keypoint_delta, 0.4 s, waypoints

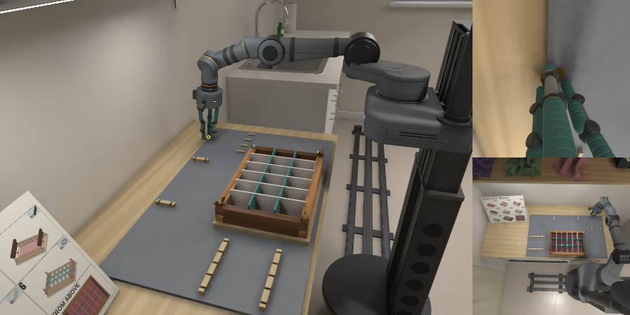R -135 643 1287, -9 100 1, 89 8 44, 27. Base. Camera 671, -2 50 86, 100 3 0

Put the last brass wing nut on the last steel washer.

R500501500515501507485499493 B500500500
